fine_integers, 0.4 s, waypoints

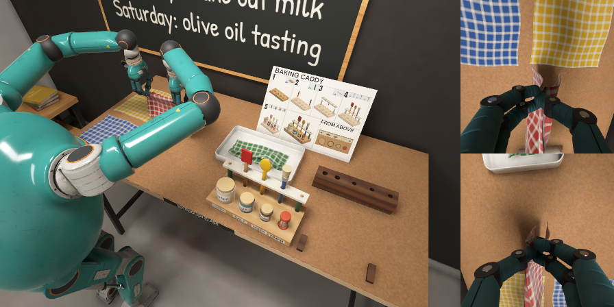R 556 -130 188, 11 0 -99, -99 -5 -11, 0, tips 0 -10 143, 12 4 141, -12 0 146. L 549 68 187, 12 0 -99, 99 4 12, 0, tips 0 5 141, 12 -5 143, -12 -2 145. Base. Camera -132 -749 828, 60 36 -71, 51 -86 0
55582,-13039,18772,-22164,21083,-1229,0,0,-956,14301,1151,406,14056,-1152,-11,14613,54860,6794,18720,21189,22007,1317,0,0,481,14147,1151,-457,14293,-1152,-153,14549,0,0,0

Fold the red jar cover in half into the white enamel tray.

61693,-11172,18674,-21559,20497,-2387,0,0,1141,13066,1151,-146,13860,-1152,-2214,13310,60952,8649,18671,20619,21407,2419,36,0,-1367,13035,1151,721,13666,-1151,1935,13343,0,-6,0
